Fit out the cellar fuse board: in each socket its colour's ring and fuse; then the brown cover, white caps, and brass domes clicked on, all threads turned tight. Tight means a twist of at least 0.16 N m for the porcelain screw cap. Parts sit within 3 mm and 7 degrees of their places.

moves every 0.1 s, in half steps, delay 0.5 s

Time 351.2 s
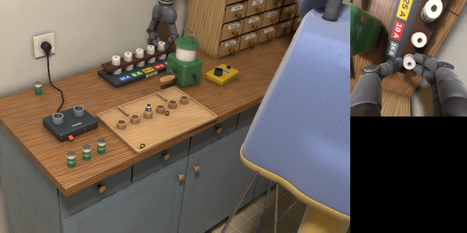C535 R500717699500600500413500550023t500476676i515521677m485523678e603608724

R502492499502426499500i500502500
R502488499500408500500e498476491
R500490500500404500500e499478493
R500488500501400502500e499478493
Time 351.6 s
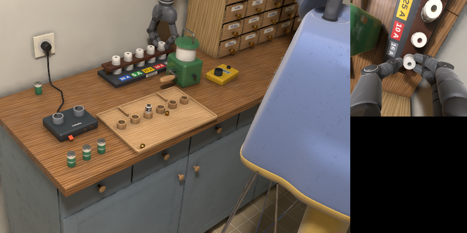C535 R500717699500600500413500549024t500476676i515521678m485523678e603607724

R500492497501400502500t500501500e496482493
R500496497502400499500t500500501i500501500m500501500e496484493
R499496498502402499500t500499500i500502500
R499496498500404500500t500499500e495486494
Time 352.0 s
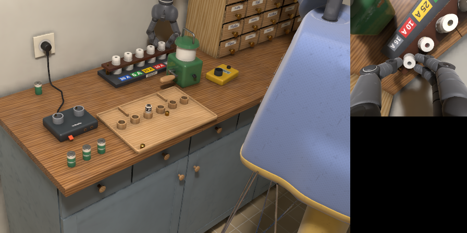C535 R500716699500600500400500507028t500474676i515524678m485525678e603601722

R499496498500406500500e499496498
R500496497501404502500
R500498497501402502500
R499496498500400500500e492482491
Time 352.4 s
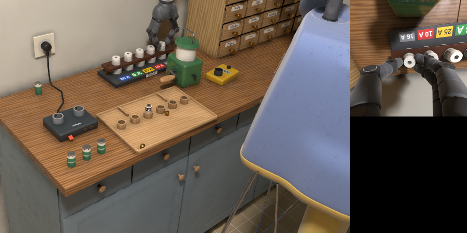C535 R500715699500600500426500432028t500474677i515524678m485525678e602595719

R497496497502398499500
R497496497503398500500
R499496496501400502500e494482489
R502498496500400500500
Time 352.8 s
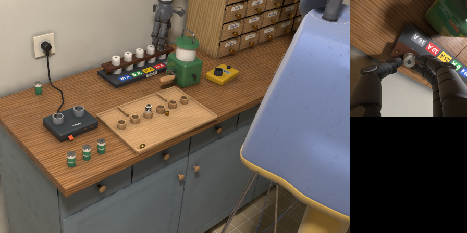C535 R500715699500600500478500402030t500473676i515526678m485526678e602594719

R501496494500400500500
R499496496501400502500e489478486
R499496496501400502500
R501496494503400500500
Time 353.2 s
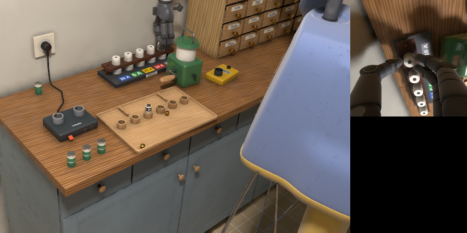C535 R499715699500600500549500413030t500473676i515526678m485526678e601590717

R501496494502400499500e490480485
R501496494500398500500
R502498496500398500500e489476483
R503496497501398502500
